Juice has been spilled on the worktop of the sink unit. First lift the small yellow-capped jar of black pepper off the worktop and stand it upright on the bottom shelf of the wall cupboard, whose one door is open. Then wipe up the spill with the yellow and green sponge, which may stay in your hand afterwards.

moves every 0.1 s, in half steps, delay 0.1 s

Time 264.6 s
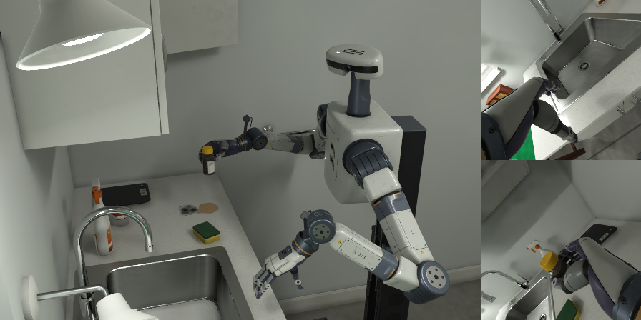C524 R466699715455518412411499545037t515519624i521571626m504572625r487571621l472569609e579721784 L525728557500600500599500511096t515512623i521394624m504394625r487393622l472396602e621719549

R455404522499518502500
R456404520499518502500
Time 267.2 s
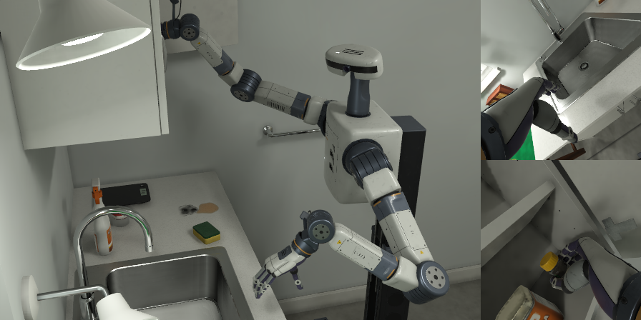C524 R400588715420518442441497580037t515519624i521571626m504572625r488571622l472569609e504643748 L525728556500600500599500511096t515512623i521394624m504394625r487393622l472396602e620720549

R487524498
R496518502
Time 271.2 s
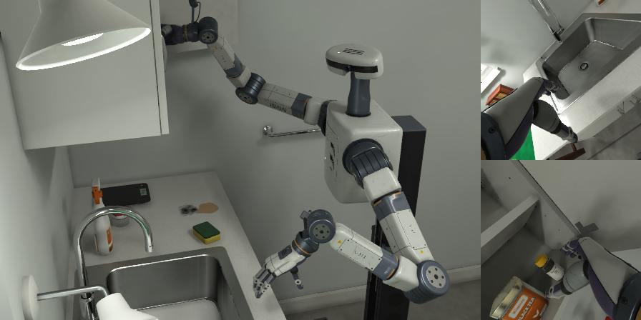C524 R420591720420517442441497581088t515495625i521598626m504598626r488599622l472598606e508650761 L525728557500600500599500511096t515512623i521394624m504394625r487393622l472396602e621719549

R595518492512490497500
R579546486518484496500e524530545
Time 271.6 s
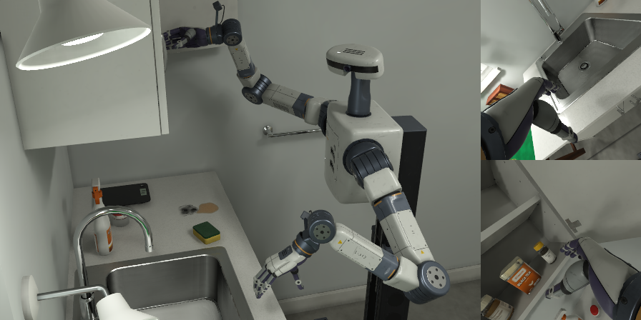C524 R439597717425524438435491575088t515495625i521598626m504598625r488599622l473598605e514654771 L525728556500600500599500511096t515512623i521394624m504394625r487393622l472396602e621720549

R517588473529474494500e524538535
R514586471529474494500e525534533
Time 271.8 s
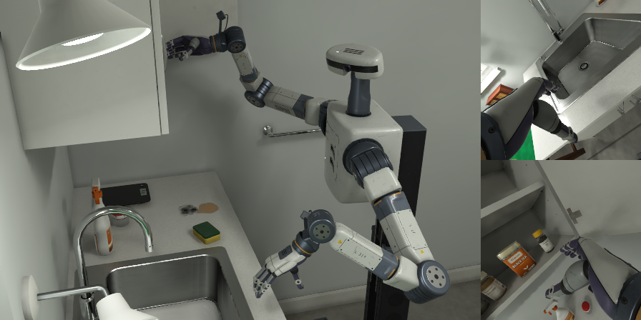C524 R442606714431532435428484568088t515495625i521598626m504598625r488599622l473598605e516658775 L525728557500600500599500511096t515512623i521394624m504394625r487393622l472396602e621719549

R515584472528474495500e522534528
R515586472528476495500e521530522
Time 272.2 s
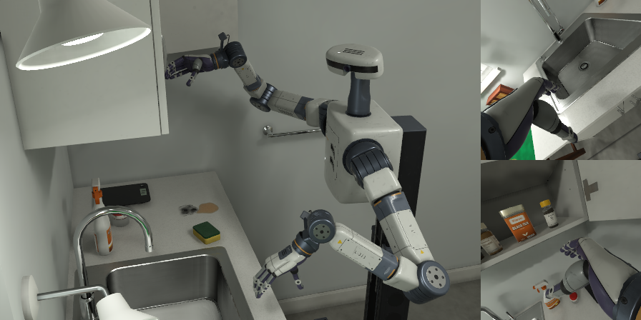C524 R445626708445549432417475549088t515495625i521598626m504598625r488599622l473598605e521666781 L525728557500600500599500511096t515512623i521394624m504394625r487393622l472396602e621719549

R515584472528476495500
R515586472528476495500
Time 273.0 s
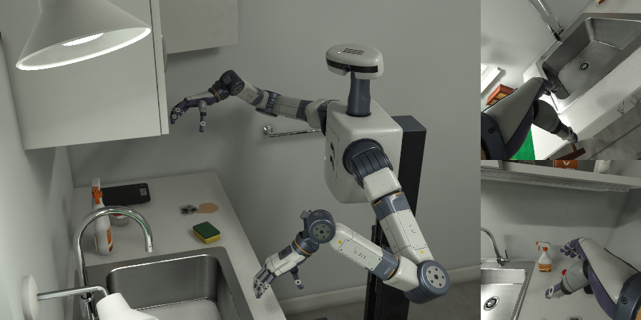C524 R453664696473579445405470505088t515495625i521598626m504598625r488599622l473598605e526674785 L525728557500600500599500511096t515512623i521394624m504394625r487393622l472396602e621719549

R517588470528476495500
R517586470528476495500
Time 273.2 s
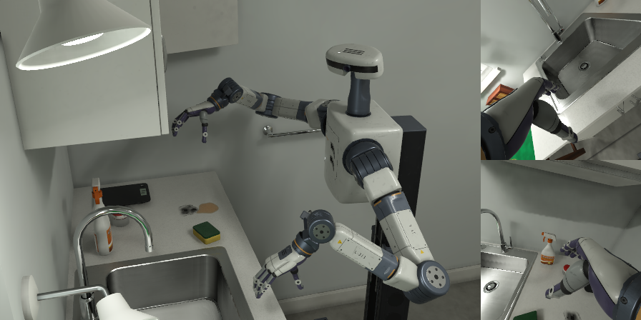C524 R455674692479585451404472493088t515495625i521598626m504598625r488599622l473598605e526676784 L525728557500600500599500511096t515512623i521394624m504394625r487393622l472396602e621719549

R518586468528476495500
R516590467528476495500
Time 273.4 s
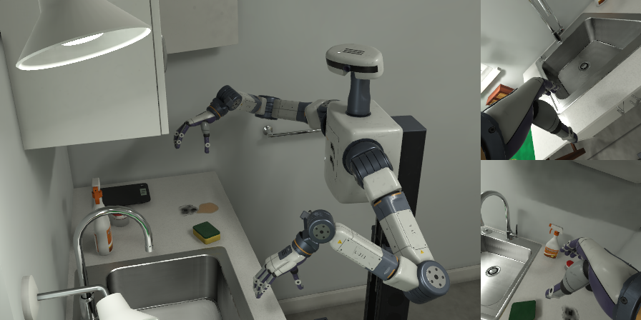C524 R457683689485590459405475481088t515495625i521598626m504598625r488599622l473598605e525678783 L525728557500600500599500511096t515512623i521394624m504394625r487393622l472396602e621719549

R517594466528478495500
R518598464528478495500
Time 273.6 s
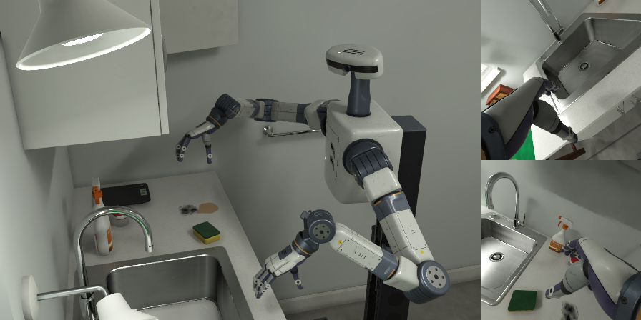C524 R458693686490594467407480471088t515495625i521598626m504598625r488599622l473598605e523680780 L525728557500600500599500511096t515512623i521394624m504394625r487393622l472396602e621719549

R518598464527478497500
R520598465525478496500
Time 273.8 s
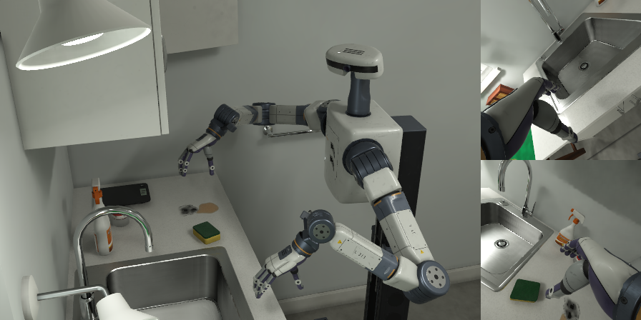C524 R461704683494597476409485461088t515495625i521598626m504598625r488599622l473598605e521682777 L525728557500600500599500511096t515512623i521394624m504394625r487393622l472396602e621719549

R521602464522480496500
R519600467521482498500
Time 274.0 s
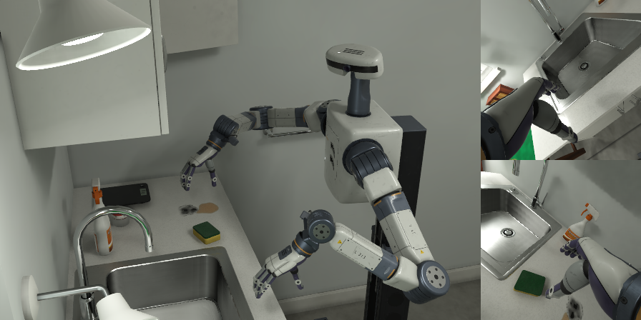C524 R463715679497599485412491453088t515495625i521598626m504598625r488599622l473598605e518685774 L525728557500600500599500511096t515512623i521394624m504394625r487393622l472396602e621719549

R517588470518484498500
R516574474516488499500
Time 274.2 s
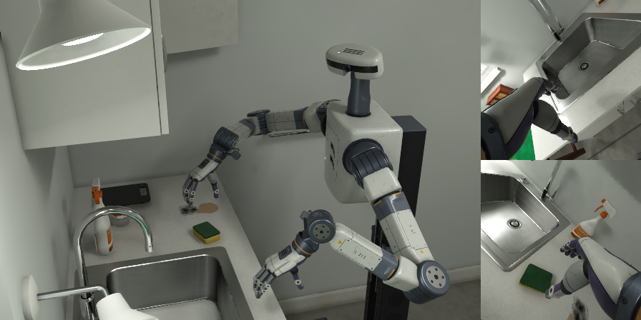C524 R465726676499600493416495446088t515495625i521598626m504598625r488599622l473598605e517689770 L525728557500600500599500511096t515512623i521394624m504394625r487393622l472396602e621719549

R511552481511492498500
R508530489506494499500
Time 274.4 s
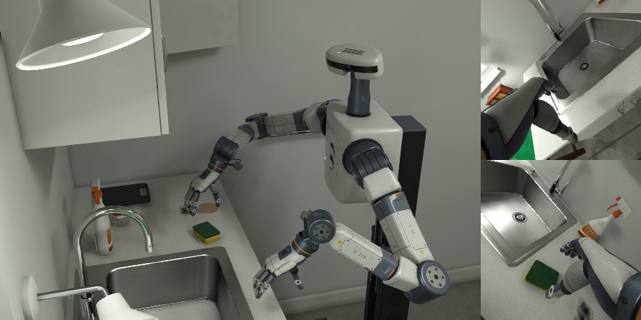C524 R466733673500600498418499443088t515495625i521598626m504598625r488599622l473598605e515692767 L525728556500600500599500511096t515512623i521394624m504394625r487393622l472396602e621719549

R504514495
R500504500500500500500
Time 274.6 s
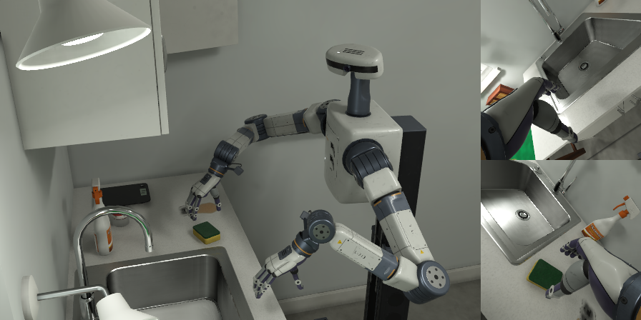C524 R467736672500600500419500441088t515495625i521598626m504598625r488599622l473598605e515693765 L525728556500600500599500511096t515512623i521394624m504394625r487393622l472396602e621719549

hold
R500498500
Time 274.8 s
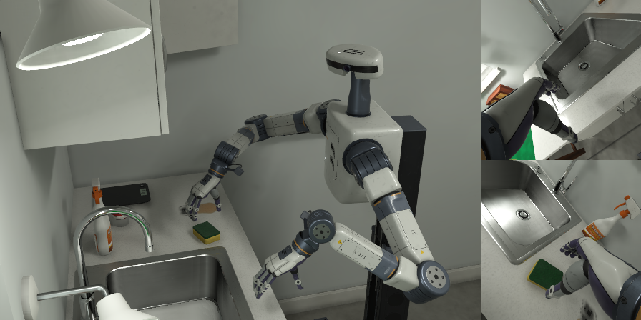C524 R467736672500600500419500441088t515495625i521598626m504598625r488599622l473598605e515693765 L525728557500600500599500511096t515512623i521394624m504394625r487393622l472396602e621719549

hold
hold
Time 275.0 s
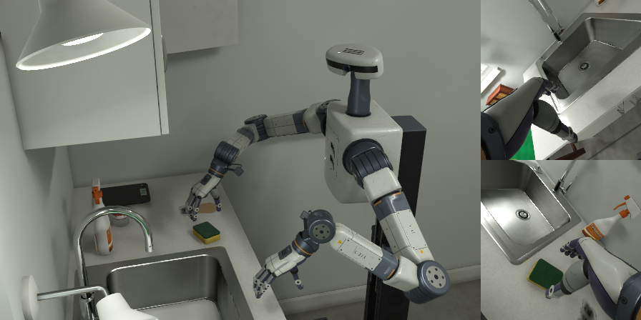C524 R467736672500600500419500441088t515495625i521598626m504598625r488599622l473598605e515693765 L525728557500600500599500511096t515512623i521394624m504394625r487393622l472396602e621719549

R500506500t500502500r500498500l500499501
R499516502t500507501i500497501m500498500
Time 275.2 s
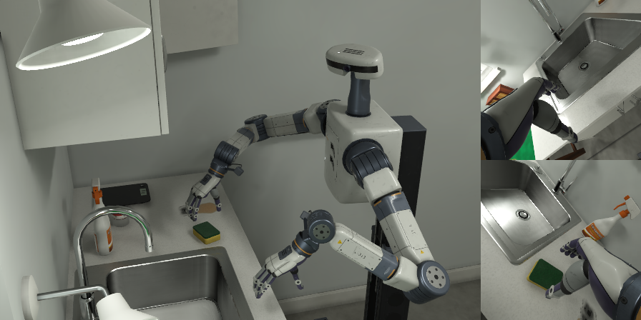C524 R467736672500600500419500441088t515495625i521598626m504598625r488599622l472598605e515693765 L525728556500600500599500511096t515512623i521394624m504394625r487393622l472396602e621719549

R499532502t500502500i500499500m500499500
R498544503502502501500t500506501i500496500m500498500r500496500l500498501
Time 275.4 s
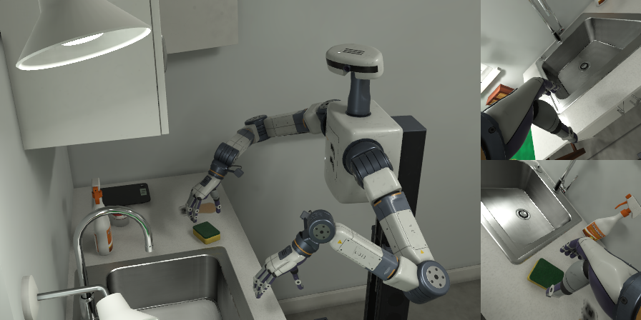C524 R467738672500600499419500441083t515499625i521597626m504597625r488597622l473597606e515694765 L525728557500600500599500511096t515512623i521394624m504394625r487393622l472396602e621719549

R498554503t500501499i500498499m500496500l500499501
R499556502t500499500i501500500m501500500l500498501
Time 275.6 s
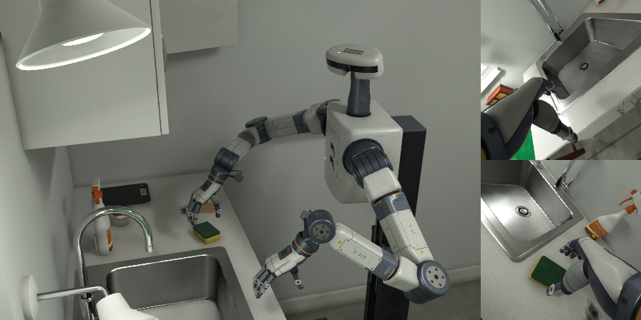C524 R467743673500600500418500442080t515501625i521595626m504596625r488595622l472596606e516696765 L525728557500600500599500511096t515512623i521394624m504394625r487393622l472396602e621719549

R499554502500502500500t500503500i500499500m500498500
R499546502t500498500i500501500m500500499
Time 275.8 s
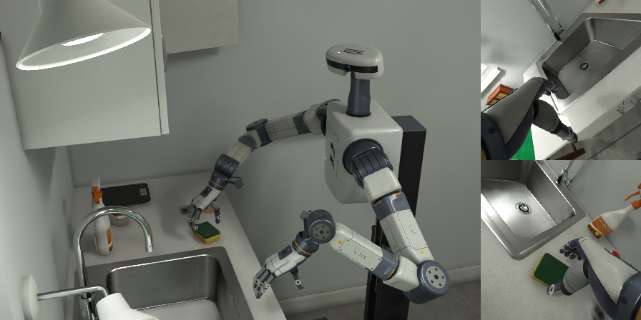C524 R467750673500600500418500442080t515500625i521595626m504595625r488594622l473595607e517698765 L525728557500600500599500511096t515512623i521394624m504394625r487393622l472396602e621719549

R500534500t500505500i500496500m500498500
R501522498t500511500i500494500m500497500
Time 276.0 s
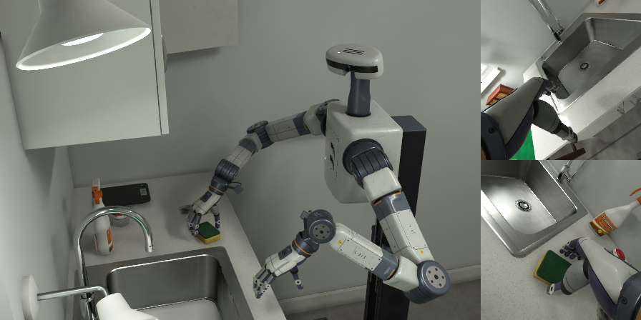C524 R466754673500600500418500443078t515501625i521594626m504594625r488594622l473595607e518700764 L525728557500600500599500511096t515512623i521394624m504394625r487393622l472396602e621719549

R500510500t501516500i500491501m500495500
R500502500t500495499i500502500m500501500
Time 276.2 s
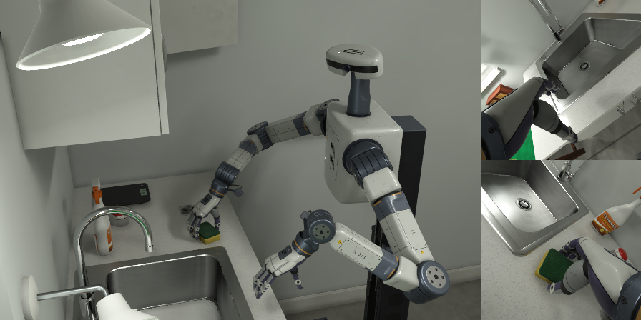C524 R466756673500600500418500443068t515508625i521590626m504592625r488594622l472595607e518701764 L525728557500600500599500511096t515512623i521394624m504394625r487393622l472396602e621719549

Rt500488499m500502500
Rt500500499i500498499m500494500r500494500l500495502
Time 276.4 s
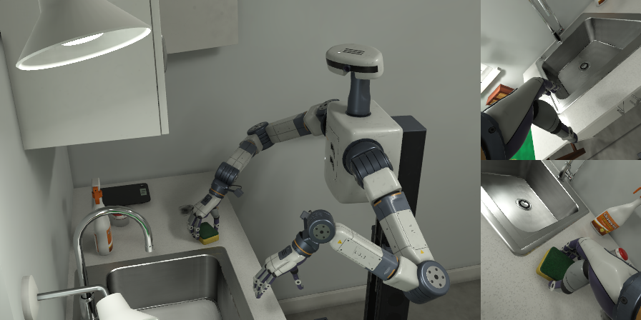C524 R466756673500600500418500443069t515507625i521590626m504592625r488594622l472595607e518702764 L525728557500600500599500511096t515512623i521394624m504394625r487393622l472396602e621719549

Rt500509499i500491499m500488500r500488500l500489502
Ri500490500m500488500r500488500l500489502
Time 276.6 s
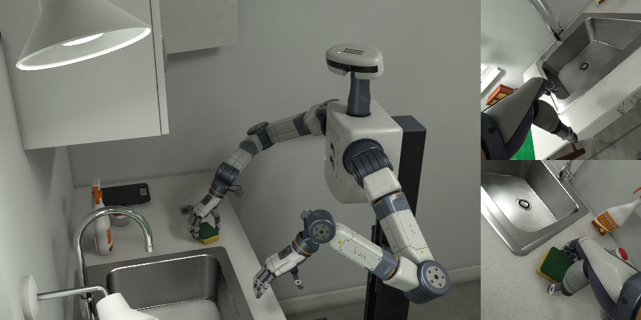C524 R466756673500600500418500443068t515506625i521589626m504589625r488590622l472592608e518702764 L525728557500600500599500511096t515512623i521394624m504394625r487393622l472396602e621719549

Rt500511500i500488500m500488500r500488500l500488500
Rt500504500i500498500m500499500r500495500l500496500
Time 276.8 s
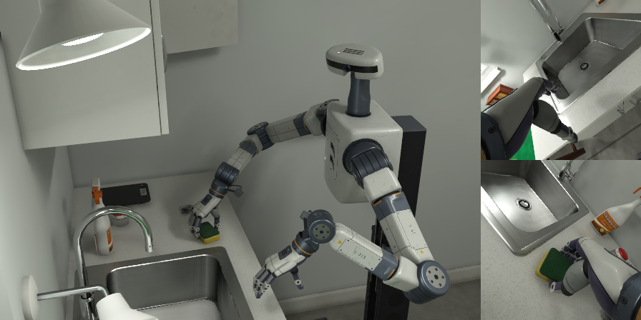C524 R466756673500600500418500443057t515510624i521583625m504582625r488582622l473583610e518702764 L525728557500600500599500511096t515512623i521394624m504394625r487393622l472396602e621719549

Rt500512499i500495499m500499499r500496500l500498500
Rt501519498i500492499m500497499r500497500l500499500
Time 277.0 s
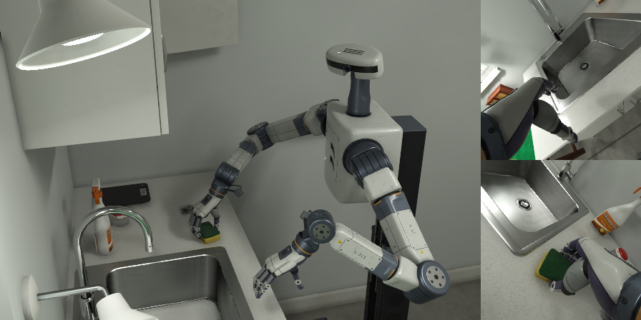C524 R466756673500600500418500443054t516512624i521581625m504580626r488579622l473579609e518702764 L525728557500600500599500511096t515512623i521394624m504394625r487393622l472396602e621719549

Rt500519497
Rt500517497i500490499m500494499r500495500l500497500
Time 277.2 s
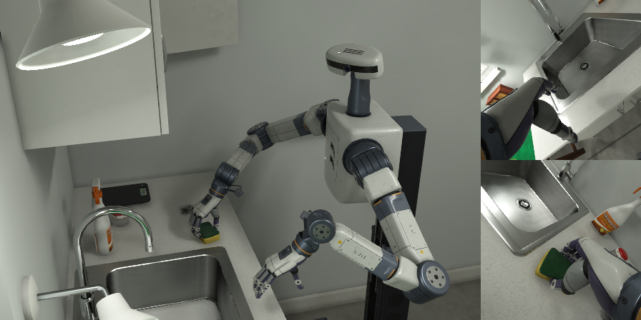C524 R466756673500600500418500443046t516518624i521579625m504579625r488578622l473579609e518702764 L525728557500600500599500511096t515512623i521394624m504394625r487393622l472396602e621719549

Rt500515497i500490499m500494499r500494500l500496500
Rm500494499l500496500
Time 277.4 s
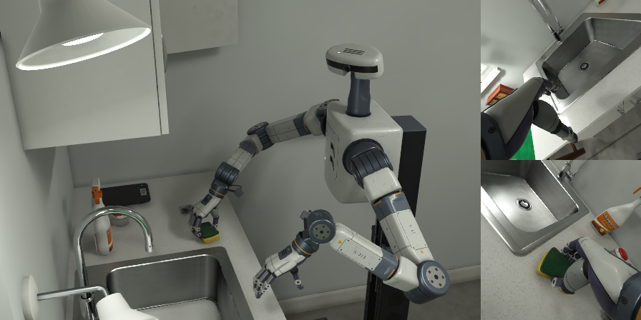C524 R466756673500600500418500443040t516522623i521576625m504577625r488577622l472577609e518702764 L525728557500600500599500511096t515512623i521394624m504394625r487393622l472396602e621719549

Rt500514498i500491499m500494500r500495499l500496500
Rt500513498r500495499
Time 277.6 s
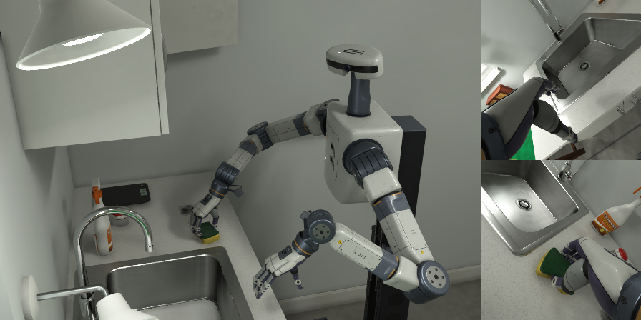C524 R466756673500600500418500443037t516523623i521574625m504575624r488575622l472575609e518702764 L525728557500600500599500511096t515512623i521394624m504394625r487393622l472396602e621719549

Rt500510498i500494499r500495500l500497500
R500492500t499507499r500494500l500497500
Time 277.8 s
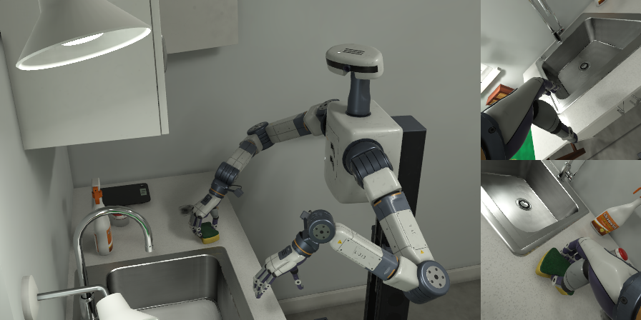C524 R466756673500600500418500443034t517524624i521573625m504574625r488573622l472573609e518702764 L525728557500600500599500511096t515512623i521394624m504394625r487393622l472396602e621719549

R500482503t499504500i500496500l500497500
R497470515500502500500t499503500i500497500m500498500
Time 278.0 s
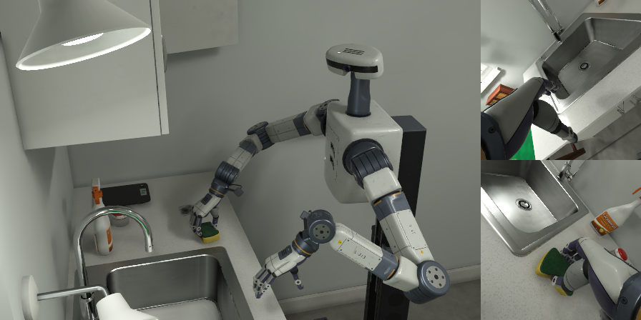C524 R466755673500600500418500443035t517523624i521573625m504573625r487571622l472571609e518701764 L525728557500600500599500511096t515512623i521394624m504394625r487393622l472396602e621719549

R493464530500504500500t499504499
R488476558498508499500t499505499i500497500l500499500
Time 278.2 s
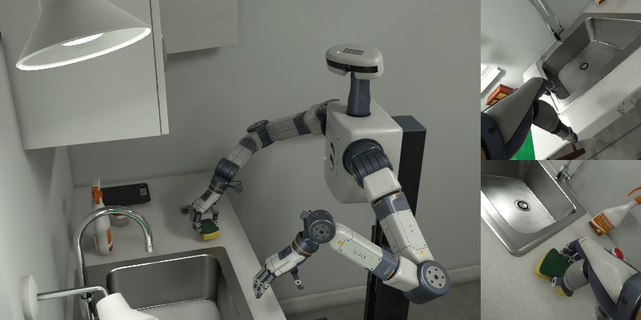C524 R466751675500600500417500444039t516519625i521574625m504573625r487570622l472570609e518700765 L525728556500600500599500511096t515512623i521394624m504394625r487393622l472396602e621719549

R483492579498512499500t499505499
R482502590500516500500i500497500
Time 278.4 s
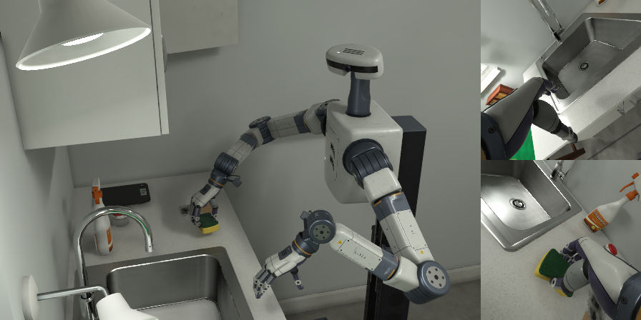C524 R465749682500600500415500447041t516518625i521574626m504573625r487570622l472570609e520697769 L525728556500600500599500511096t515512623i521394624m504394625r487393622l472396602e621719549

R481504588500514500500t499506499
R484504577500512500500
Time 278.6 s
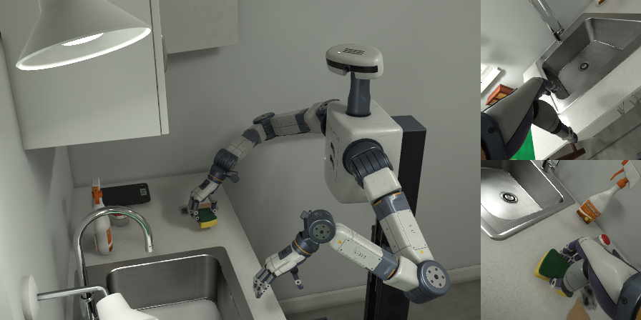C524 R463750692500600500412500452042t516517625i521575626m504573625r487570622l472569609e524695775 L525728557500600500599500511096t515512623i521394624m504394625r487393622l472396602e621719549

R487504559500510500500
R492504541500508500500t499506500i500497500m500499500
